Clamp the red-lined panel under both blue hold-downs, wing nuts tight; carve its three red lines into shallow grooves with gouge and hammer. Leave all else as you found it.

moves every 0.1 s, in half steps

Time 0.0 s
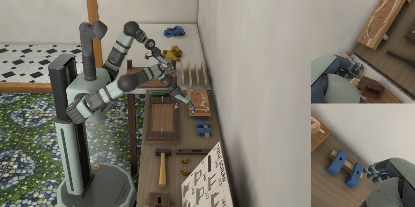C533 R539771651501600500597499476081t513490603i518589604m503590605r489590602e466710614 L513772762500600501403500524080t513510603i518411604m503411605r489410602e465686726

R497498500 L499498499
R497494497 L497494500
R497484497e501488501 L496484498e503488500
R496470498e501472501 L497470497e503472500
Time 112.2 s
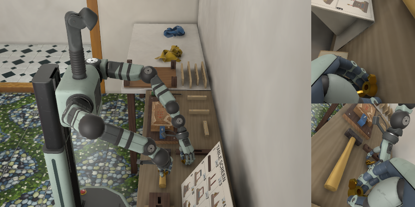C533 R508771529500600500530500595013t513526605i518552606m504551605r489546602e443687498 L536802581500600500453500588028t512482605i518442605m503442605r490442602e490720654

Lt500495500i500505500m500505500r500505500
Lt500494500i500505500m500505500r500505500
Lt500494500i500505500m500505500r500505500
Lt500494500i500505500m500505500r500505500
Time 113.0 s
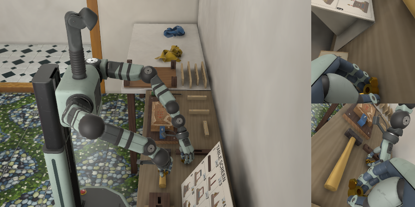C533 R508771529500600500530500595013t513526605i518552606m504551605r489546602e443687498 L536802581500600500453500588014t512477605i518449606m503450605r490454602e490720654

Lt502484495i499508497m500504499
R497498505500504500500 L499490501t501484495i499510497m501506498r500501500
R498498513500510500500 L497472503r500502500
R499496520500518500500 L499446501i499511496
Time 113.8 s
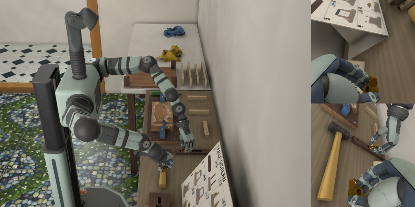C533 R508772538500600500558500582013t513526605i518552606m504551605r489546602e438688496 L536782583501600500455501589012t513475605i517450606m504450605r489456602e489705660

R499496559499558501500 L472450576500526500500e494462578
R499496562497560500500 L465474599500532500500e492478590
R501498564499562499500 L463486606500534500500e485482591
R501498561500562500500 L461492604500534500500e480484582
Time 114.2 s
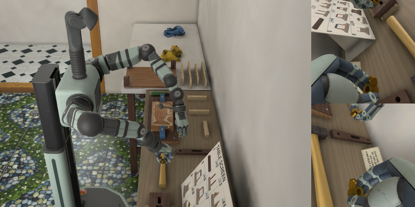C533 R509771551500600499587500549013t513526605i518552606m504551605r489546602e443684500 L529775602501600500475500597012t513475605i517450606m504450605r489456602e487698679

R499498559500562500500 L462492601501534501500e476484575
R498498558499560499500 L462490601501536501500e473486569
R500498557500556500500 L462492601500536500500
R500496551501548499500 L461492604500534500500
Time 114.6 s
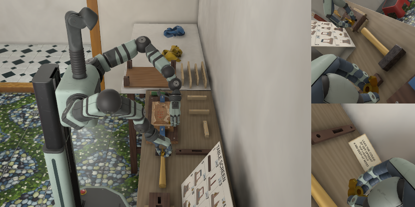C533 R509771563499600499600501507013t513526605i518552606m504551605r489546602e459672521 L521773623500600500502500600012t513475605i517450606m504450605r489456602e480694695

R499496541500540497500 L462492601500534500500
R498498528500532497500 L462490598501534499500t499485495
R498498518501522499500 L464492591503532500500
R498498510501514501500 L470494575501526501500
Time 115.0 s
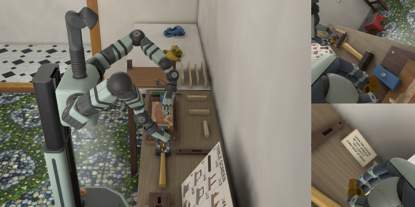C533 R509771570501600499599499484013t513526605i518552606m504551605r489546602e465668540 L513772645501600500526500596013t512475605i517450605m504450605r489456602e472690706

L479494551501518501500
L487496530501512501500
hold
L499498501
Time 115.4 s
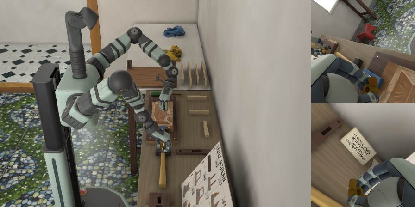C533 R509771571500600500598500481013t513526605i518552606m504551605r489546602e466667542 L510771653500600500536500593013t512475605i517450605m504450605r489456602e470688708

hold
hold
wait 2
R497500497 L496500496
L498500494
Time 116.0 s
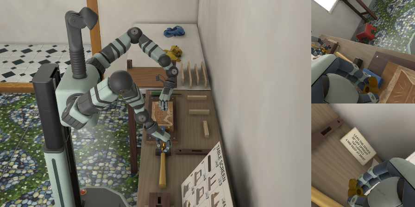C533 R509771570500600500598500481013t513526605i518552606m504551605r489546602e466667542 L510771653499600500536500593013t512475605i517450605m504450605r489456602e470688708

hold
hold
hold
B500503500
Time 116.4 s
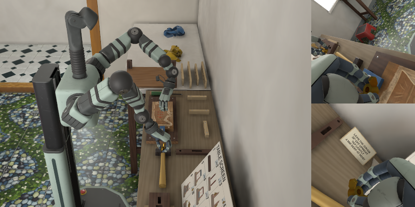C533 R509771570500600500598500481013t513526605i518552606m504551605r489546602e466668541 L510771653499600500536500593013t512475605i517450605m504450605r489456602e470688708

L497498500 B500511500
B500522500
B500534500
Rt500514496i499490496m500495498 L498500510499500499500 B500544501
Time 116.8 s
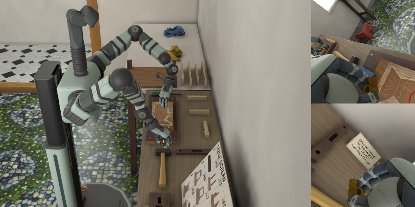C533 R509771580500600500598500481013t513526605i518552606m504551605r489546602e466668550 L510771663499600501536500593013t512475605i517450605m504450605r489456602e470688716

B500552501
B500557501
B500559501
B501558501
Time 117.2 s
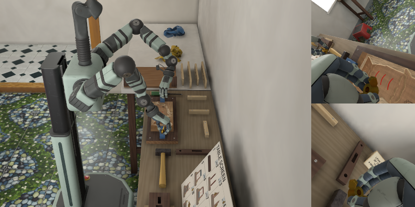C533 R510771607500600500598500481013t512525605i518551605m503550605r489545602e467668574 L511771689500600500535500594013t512475605i517450605m504450605r489456602e470688741

B501555501
B500551501
B500544501
B500534501
